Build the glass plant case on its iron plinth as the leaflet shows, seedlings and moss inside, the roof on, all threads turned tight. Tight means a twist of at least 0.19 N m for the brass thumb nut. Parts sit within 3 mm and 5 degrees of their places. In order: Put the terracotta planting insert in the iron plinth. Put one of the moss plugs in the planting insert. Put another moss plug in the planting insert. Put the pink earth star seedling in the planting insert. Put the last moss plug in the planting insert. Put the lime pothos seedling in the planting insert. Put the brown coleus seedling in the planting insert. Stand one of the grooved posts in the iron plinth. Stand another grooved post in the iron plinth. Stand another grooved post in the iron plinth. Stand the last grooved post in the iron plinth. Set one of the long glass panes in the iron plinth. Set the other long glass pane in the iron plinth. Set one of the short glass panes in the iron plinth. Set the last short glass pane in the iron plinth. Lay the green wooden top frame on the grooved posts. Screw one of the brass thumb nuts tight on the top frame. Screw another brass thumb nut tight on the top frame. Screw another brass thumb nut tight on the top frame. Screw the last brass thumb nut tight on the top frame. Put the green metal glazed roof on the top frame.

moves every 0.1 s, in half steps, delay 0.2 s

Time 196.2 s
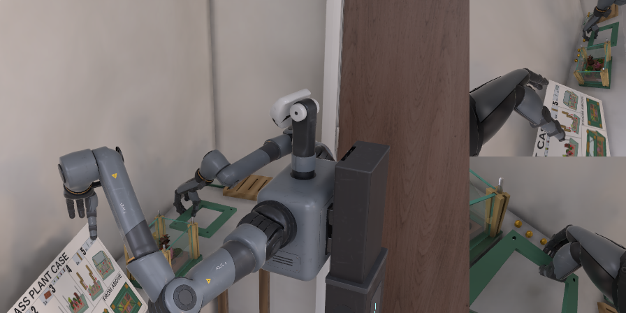C523 R454725675500600501411499545024t516526623i525566624m506566624r487542557e550681717 L406671553500600500536500407096t517513622i529394623m506393625r482393621e463685491

R474420456501498499500
R463444437e418478477
R451470421
R446488409
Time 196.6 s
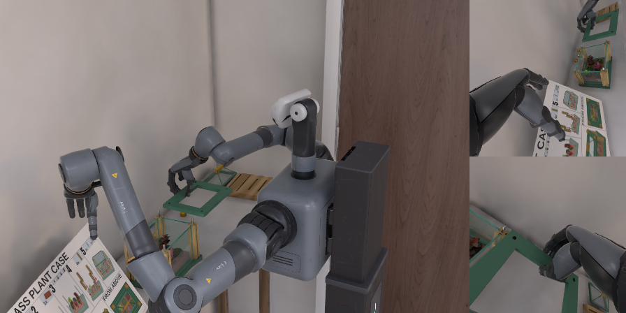C523 R449706667500600501410499544024t516526623i525566624m506566624r486543557e536675714 L406671553500600500536500407096t517513622i529394623m506393625r482393621e463685491

R445496405499498499500
R443498403
R443500403500498500500
R450504413e430492436
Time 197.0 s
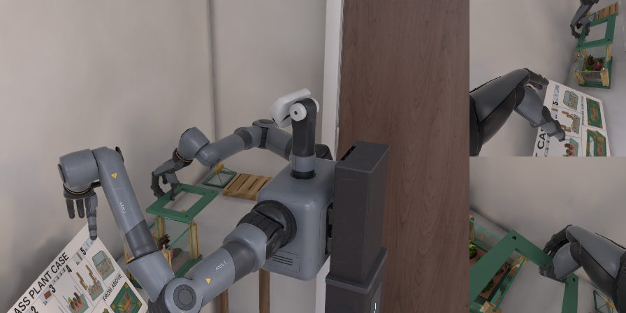C523 R437703647501600501410501543024t516526623i525566624m506566624r486543557e514675702 L405671553500600500536500407096t517513622i529394623m506393625r482393621e463685491

R456510427499498501500e447494443
R469516447e464500457
R483518472
R494514490
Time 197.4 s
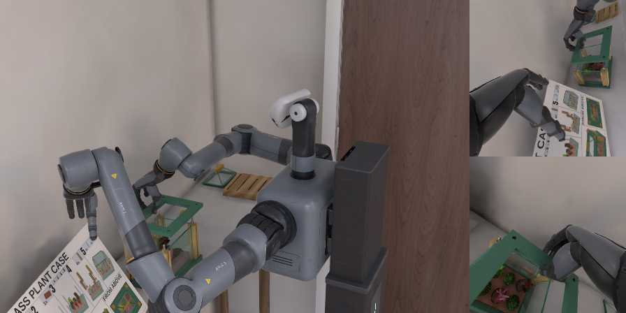C523 R426705629502600501409501542024t516526623i525566624m506566624r486543557e501674690 L405671552500600500536500407096t517513622i529394623m506393625r482393621e463685491

R499508499
hold
hold
hold
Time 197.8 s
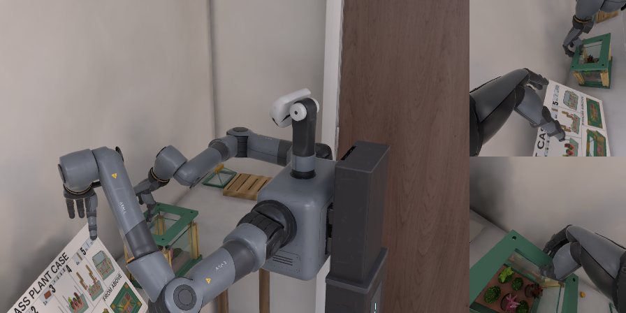C523 R424708627501600501409500542024t516526623i525566624m506566624r486543557e500675689 L406671553500600500536500407096t517513622i529394623m506393625r482393621e463685491

R500500500
R500504500499498499500
R500506500497498497500
R500508500
R500508500
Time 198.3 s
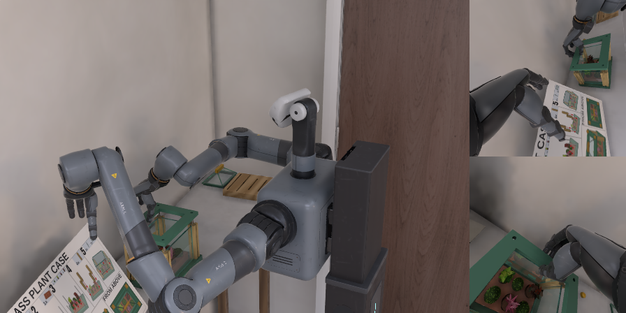C523 R424708626501600500409501542024t516526623i525566624m506566624r486543557e500675689 L406671553500600500536500407096t517513622i529394623m506393625r482393621e463685491

R500508500
R500508500
R500510500
R500510500
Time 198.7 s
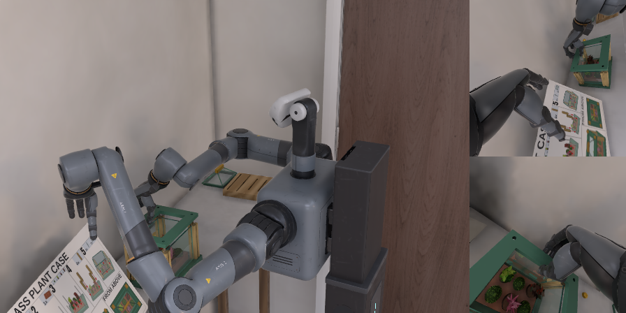C523 R424710627502600500409502541024t516526623i525566624m506566624r486543557e501676689 L406671553500600500536500407096t517513622i529394623m506393625r482393621e463685491

R501510499
R501510499
R501510501
R501514501500500497500
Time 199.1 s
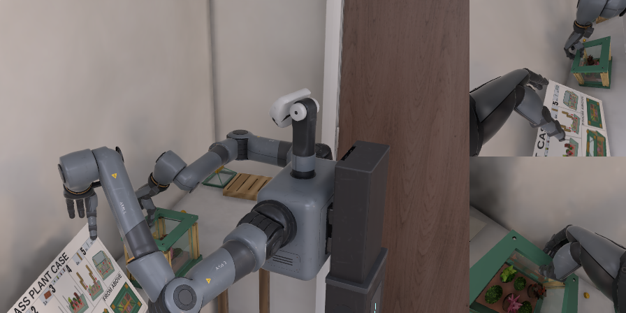C523 R424712626502600500409502542024t516526623i525566624m506566624r486543557e501677689 L406671553500600500536500407096t517513622i529394623m506393625r482393621e463685491

R500496500
R499484499500500500500
hold
hold
